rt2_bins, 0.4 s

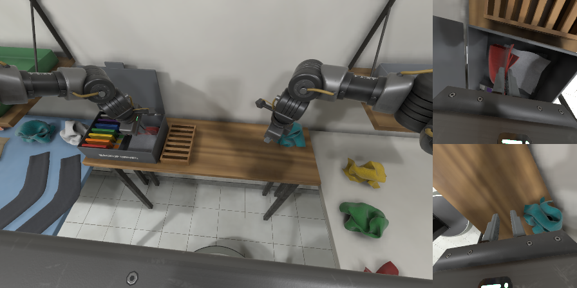R 578 -148 118, 20 7 -98, 91 -38 16, 25. L 587 360 87, 30 0 -95, -95 0 -30, 4. Base. Head 6 54. Camera 122 8 682, 58 6 -81, 10 -99 0

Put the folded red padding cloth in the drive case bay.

0 128 128 128 128 128 128 198 113 127 112 128 144 128 250 128 128 128 128 128
